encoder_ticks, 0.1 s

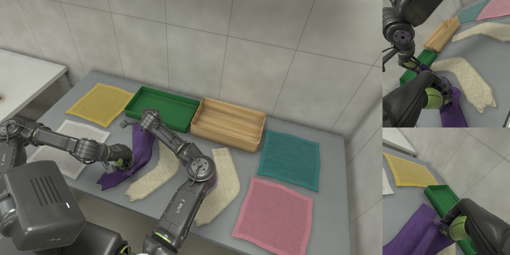R joints 98 13 -98 75 64 -47 49, 630 58 102, 19 11 -98, 86 46 22, 0, tips 16 35 125, 22 50 126, 5 49 125, -13 47 121, -28 49 109. L joints 93 38 -83 130 -116 80 -113, 394 46 98, -1 0 -100, -89 45 1, 0, tips 16 -43 125, 22 -57 126, 4 -52 126, -12 -47 121, -27 -49 109. Torso joints 292. Base. Camera -68 -357 972, 64 19 -74, 32 -95 3
3159,2198,932,2906,2778,1516,2603,0,16,35,125,22,50,126,5,49,125,-13,47,121,-28,49,109,3109,2480,1099,3529,732,2956,767,0,16,-43,125,22,-57,126,4,-52,126,-12,-47,121,-27,-49,109,292,0,0,2048

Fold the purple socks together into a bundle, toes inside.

3141,2168,922,2877,2753,1535,2625,0,20,72,107,19,30,116,5,42,120,-12,47,122,-28,49,109,3090,2511,1088,3541,710,2937,753,0,20,-77,106,20,-38,118,5,-41,120,-12,-47,121,-28,-50,109,293,0,0,2048
